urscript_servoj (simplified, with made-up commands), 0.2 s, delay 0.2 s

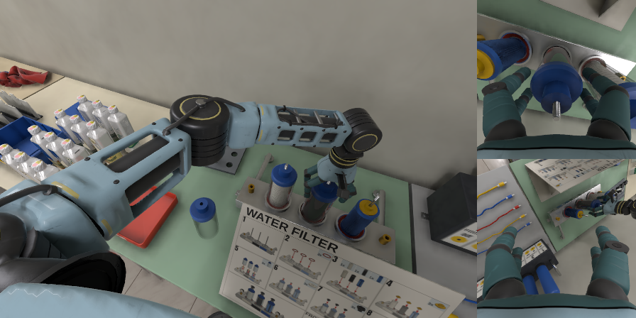R joints 36 106 -21 95 -48 96 116, 375 -436 1254, 12 47 -88, 34 81 48, 112, tips 19 -66 131, 19 66 131, -19 66 131, -19 -66 131. L joints 82 -1 -95 59 86 -81 -14, 515 -46 989, 0 0 -100, -26 96 0, 75, tips 19 45 131, 19 -45 131, -19 -45 131, -19 45 131. Torso joints 811. Base. Head 25 50. Camera 124 30 1507, 58 27 -76, 42 -91 0
right: servoj([0.6321, 1.8467, -0.3734, 1.6515, -0.8299, 1.6812, 2.0187])
right: rq_move(0)
right: set_thumb([0.019, -0.066, 0.131])
right: set_index([0.019, 0.066, 0.131])
right: set_middle([-0.019, 0.066, 0.131])
right: set_ring([-0.019, -0.066, 0.131])
left: servoj([1.4301, -0.0101, -1.6624, 1.0378, 1.4944, -1.4172, -0.2452])
left: rq_move(84)
left: set_thumb([0.019, 0.045, 0.131])
left: set_index([0.019, -0.045, 0.131])
left: set_middle([-0.019, -0.045, 0.131])
left: set_ring([-0.019, 0.045, 0.131])
set_torso([0.811])
set_base([0.000, 0.000, 0.0000])
set_head([0.4350, 0.8687])

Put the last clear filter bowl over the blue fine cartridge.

right: servoj([0.6346, 1.8487, -0.3787, 1.6534, -0.8288, 1.6784, 2.0169])
left: servoj([1.5395, 0.0368, -1.5810, 1.1317, 1.5422, -1.5419, -0.2224])
left: rq_move(68)
left: set_thumb([0.019, 0.049, 0.131])
left: set_index([0.019, -0.049, 0.131])
left: set_middle([-0.019, -0.049, 0.131])
left: set_ring([-0.019, 0.049, 0.131])
set_base([0.000, 0.000, -0.0004])
set_head([0.4322, 0.8701])
